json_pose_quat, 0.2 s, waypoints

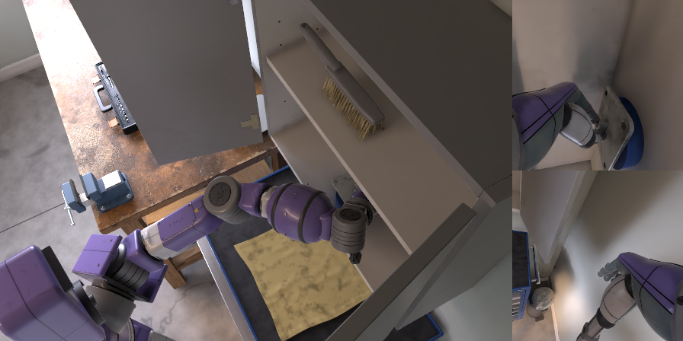R 362 -193 210, 0 0 -100, 100 0 0, 96, tips 15 -12 123, 21 106 124, 4 106 125, -13 107 122. L 546 513 44, -43 57 -70, -77 -64 -5, 0, tips 15 -37 124, 16 -55 126, 7 -45 63, -10 -43 56. Camera 562 -25 1009, -24 46 -85, 94 31 -10
{"right": {"position": [0.362, -0.193, 0.210], "rotation": [0.000, 0.707, 0.707, 0.000], "gripper": 0.096, "thumb": [0.015, -0.012, 0.123], "index": [0.021, 0.106, 0.124], "middle": [0.004, 0.106, 0.125], "ring": [-0.013, 0.107, 0.122]}, "left": {"position": [0.546, 0.513, 0.044], "rotation": [0.185, -0.839, 0.381, 0.341], "gripper": 0.000, "thumb": [0.015, -0.037, 0.124], "index": [0.016, -0.055, 0.126], "middle": [0.007, -0.045, 0.063], "ring": [-0.010, -0.043, 0.056]}}

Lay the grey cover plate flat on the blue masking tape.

{"left": {"thumb": [0.015, -0.035, 0.124], "index": [0.017, -0.055, 0.125], "middle": [0.007, -0.045, 0.064], "ring": [-0.010, -0.042, 0.056]}}
